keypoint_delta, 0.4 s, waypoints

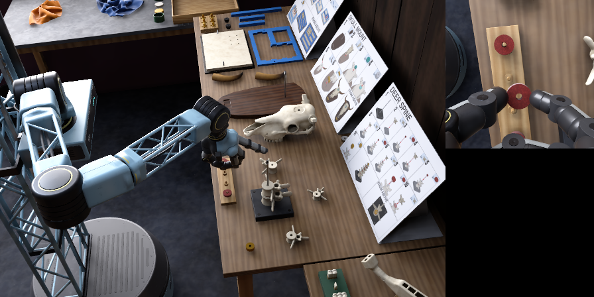R -74 1104 1148, 9 96 28, 99 -7 -8, 22, tips 0 -25 175, 30 125 157, 0 21 178, -30 -25 119. Base. Camera 2041, -5 67 74, 100 8 0

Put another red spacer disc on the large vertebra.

R541405420544498496508500475t500505499i500502497m500493497r500500501 B500500500
